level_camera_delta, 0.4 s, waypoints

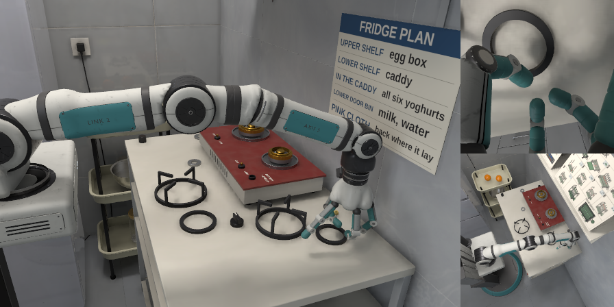R 307 587 801, -1 100 0, 61 0 -79, 26, tips 0 -21 132, 113 -37 129, 12 17 133, -13 17 133, -113 -37 129. Base. Camera 626, 1 42 91, 100 -2 0

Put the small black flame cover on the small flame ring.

R500537501500499499499t500501500i500500500m500499500r500499500l500499500 B500500500
